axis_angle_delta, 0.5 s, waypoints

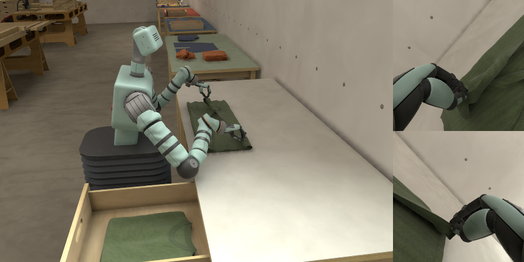R 543 -104 855, 49 1 -87, 87 1 49, 0, tips 12 38 102, 18 46 105, 5 46 105. L 444 398 896, 18 1 -98, -98 -1 -18, 0, tips 14 -38 102, 19 -46 105, 7 -44 104. Base. Camera 177 -1463 1594, 10 89 -44, 99 -12 -2

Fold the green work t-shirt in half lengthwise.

right position: -0.8 0.0 -0.9; rotation: -0.11 -0.99 0.00 1.6; thumb: 0.5 2.8 -1.7; index: -0.2 -2.4 -1.3; middle: -0.1 -1.0 -0.6
left position: -2.5 0.0 -2.9; rotation: 0.00 -1.00 0.00 4.5; thumb: 0.4 -2.9 -1.8; index: -0.4 2.3 -1.3; middle: -0.3 1.0 -0.6
base: 0.0 0.0 0.0
